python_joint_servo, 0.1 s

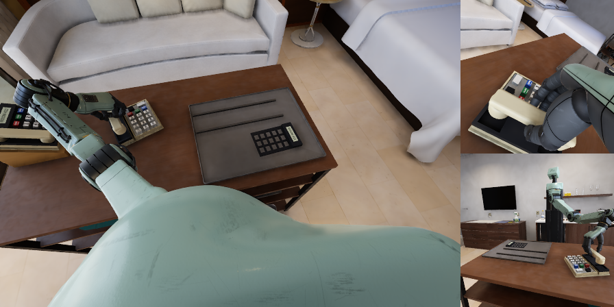R joints -31 56 46 -40 -103 103, 766 249 900, 17 3 -98, 21 -98 1, 31, tips 19 32 148, 31 81 149, 9 81 149, -13 51 67. Torso joints 564. Base. Head -20 60. Camera 92 -22 1527, 46 -17 -87, -35 -94 0
arm.servo_j([-0.537, 0.980, 0.808, -0.691, -1.801, 1.792])
arm.gripper.move(0.031)
arm.move_thumb(0.019, 0.032, 0.148)
arm.move_index(0.031, 0.081, 0.149)
arm.move_middle(0.009, 0.081, 0.149)
arm.move_ring(-0.013, 0.051, 0.067)
torso.move(0.564)
base.move(0.000, 0.000, 0.000)
head.move(-0.353, 1.055)

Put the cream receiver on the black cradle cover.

arm.servo_j([-0.541, 0.984, 0.767, -0.674, -1.770, 1.815])
arm.gripper.move(0.016)
arm.move_thumb(0.021, 0.049, 0.143)
arm.move_index(0.030, 0.073, 0.147)
arm.move_middle(0.008, 0.073, 0.146)
